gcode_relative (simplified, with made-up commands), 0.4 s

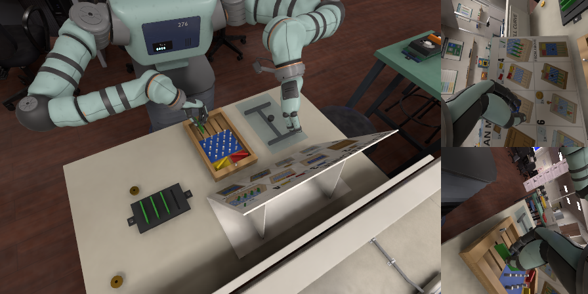R 387 3 58, 30 8 -95, -17 98 3, 0, tips 12 34 104, 18 45 105, 4 46 105. L 601 195 225, 22 41 -88, -88 48 0, 14, tips 12 -26 105, 18 -52 105, 4 -52 105. Base. Camera 868 -126 653, -51 23 -83, 35 93 4

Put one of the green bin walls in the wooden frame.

T1 G91 G1 X1.9 Y1.6 Z-5.2 A-0.3 B-1.0 C-0.9 S0.0
T2 G91 G1 X0.0 Y0.0 Z0.0 A0.0 B0.0 C0.0 S13.2
